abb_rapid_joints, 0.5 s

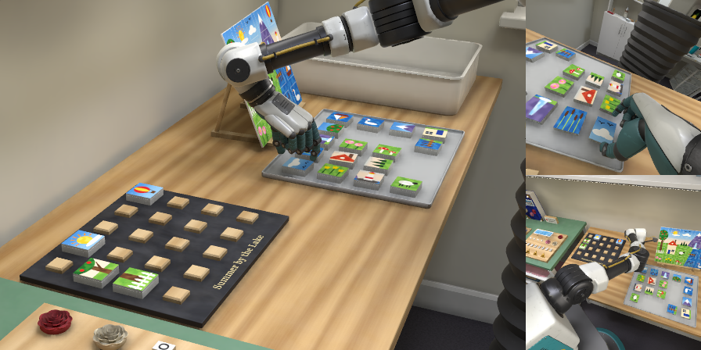R joints -3 64 56 80 -111 -140, 120 -642 49, -25 -11 -96, -40 92 0, 35, tips 15 12 124, 15 82 126, 6 43 74, -10 40 66, -21 39 59. Torso joints 399. Base. Camera 1133 471 686, -58 -70 -42, -78 63 3
MoveAbsJ [-3.1,64.2,55.6,79.9,-111.1,-139.9], vmax, fine, tool0;
g_MoveTo 35.5;
Set_thumb [15.0,12.1,124.5];
Set_index [15.1,81.8,125.6];
Set_middle [6.3,43.4,74.5];
Set_ring [-10.2,40.0,65.9];
Set_little [-21.1,39.3,59.4];
Set_torso [399.5];
Set_base [0.0,0.0,0.0];

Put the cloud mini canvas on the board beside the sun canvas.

MoveAbsJ [-3.7,63.5,55.4,77.1,-110.6,-143.8], vmax, fine, tool0;
Set_thumb [15.0,12.4,124.5];
Set_index [14.9,81.6,125.6];
Set_middle [6.3,43.4,74.6];
Set_ring [-10.3,40.3,65.6];
Set_little [-21.6,39.4,59.5];
